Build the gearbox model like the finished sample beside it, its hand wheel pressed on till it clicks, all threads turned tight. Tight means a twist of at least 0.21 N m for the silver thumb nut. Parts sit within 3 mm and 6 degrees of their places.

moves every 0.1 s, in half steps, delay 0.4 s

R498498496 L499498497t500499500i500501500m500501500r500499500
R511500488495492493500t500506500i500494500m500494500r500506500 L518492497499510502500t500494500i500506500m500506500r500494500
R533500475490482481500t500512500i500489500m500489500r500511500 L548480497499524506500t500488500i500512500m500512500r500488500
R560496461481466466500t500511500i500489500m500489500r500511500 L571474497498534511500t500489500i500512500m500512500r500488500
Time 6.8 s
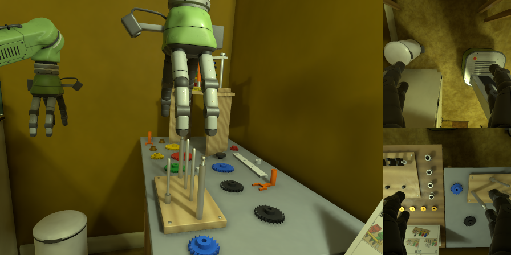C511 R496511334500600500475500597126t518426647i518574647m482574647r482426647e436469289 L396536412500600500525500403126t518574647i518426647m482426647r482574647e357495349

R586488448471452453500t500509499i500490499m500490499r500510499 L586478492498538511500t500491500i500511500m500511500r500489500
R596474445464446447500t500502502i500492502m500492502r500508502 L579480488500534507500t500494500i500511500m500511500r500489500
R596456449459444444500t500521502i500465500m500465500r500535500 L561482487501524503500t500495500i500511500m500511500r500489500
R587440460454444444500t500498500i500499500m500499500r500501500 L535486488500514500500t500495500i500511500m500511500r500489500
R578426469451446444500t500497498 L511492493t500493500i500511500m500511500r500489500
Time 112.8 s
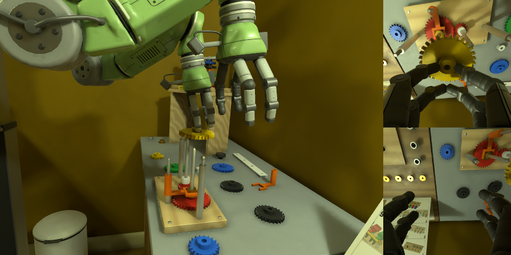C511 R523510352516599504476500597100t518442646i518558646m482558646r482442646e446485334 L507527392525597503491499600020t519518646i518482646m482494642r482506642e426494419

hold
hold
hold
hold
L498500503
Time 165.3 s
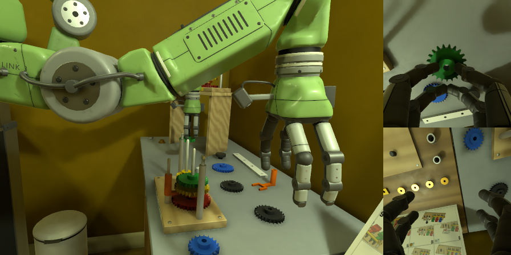C511 R538531329509600500497500600100t518442646i518558646m482558646r482442646e462502330 L503551476504600500512500599021t518517647i518481646m482495642r482506642e435511441

R497456501e503458499 L498456499i502521492e502458501
R498456499e503458499 L497456501i502521492e502458501
R498458499e503458499 L497458501i502521492e502458501
R498460499e503460499 L498458499i502521492e502458501
R496460500e502460501 L498460499i502521492e502460501
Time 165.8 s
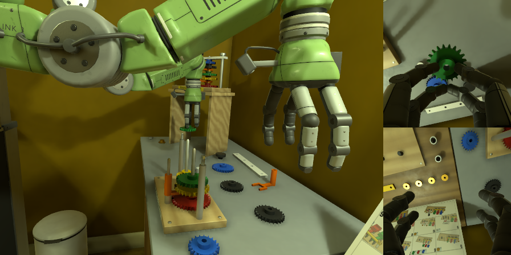C511 R538519329509600500497500600100t518442646i518558646m482558646r482442646e462490330 L503539476504600500512500599021t518517647i518481646m482495642r482506642e435500441

R497466498e502466501 L498466499i502521492e502464501
R498478499e500476500 L498478499i502521492e500474500
Re503490499 Li502521492
Li502521492
Re502500501 Li502521492e502498501
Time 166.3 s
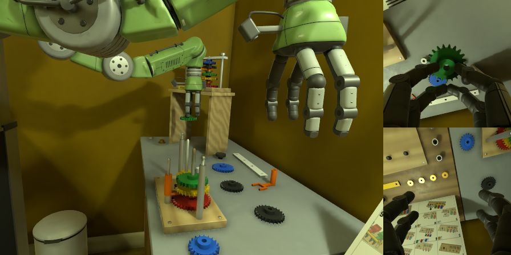C511 R538508329509600500497500600100t518442646i518558646m482558646r482442646e462479330 L503528476504600500512500599021t518517647i518481646m482495642r482506642e435488441

L497496501i502521492
Li502521492
L497498494i502521492
L500498472500498500500i502521492
L503496446501496503500i502521492
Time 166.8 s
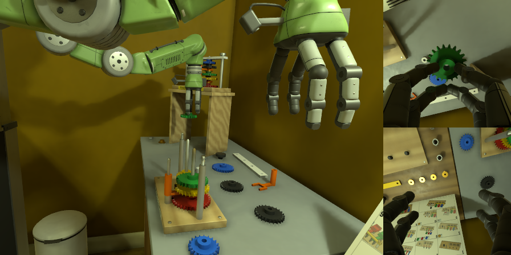C511 R538507329509600500497500600100t518442646i518558646m482558646r482442646e462476330 L503527476504600500512500599021t518517647i518481646m482495642r482506642e435485440

L505496420500490507500i502521492
L509496401500486512500i502521492
L508494394499482513500i502521492
L506494393499480513500i503521492
R497498501 L504496394499480509500i503521492
